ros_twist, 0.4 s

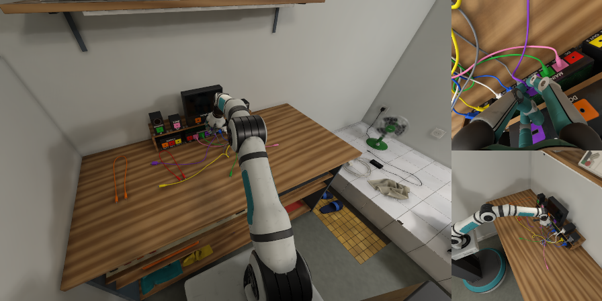R 836 -124 97, 35 11 -93, 93 8 36, 31, tips 0 28 100, 11 -3 148, 17 12 147, -15 14 148, -7 -2 147. Base. Camera 19 152 734, 67 -30 -68, -41 -91 0

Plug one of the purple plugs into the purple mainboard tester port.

twist: {linear: {x: 0.028, y: 0.020, z: -0.107}, angular: {x: -0.09, y: -0.02, z: -0.09}}
gripper: {position: 0.015}
thumb: {thumb_x: 0.000, thumb_y: 0.000, thumb_z: 0.000}
index: {index_x: 0.000, index_y: 0.000, index_z: 0.000}
middle: {middle_x: 0.000, middle_y: 0.000, middle_z: 0.000}
ring: {ring_x: 0.000, ring_y: 0.000, ring_z: 0.000}
little: {little_x: 0.000, little_y: 0.000, little_z: 0.000}
cmd_vel: {linear: {x: 0.000, y: 0.000}, angular: {z: 0.000}}
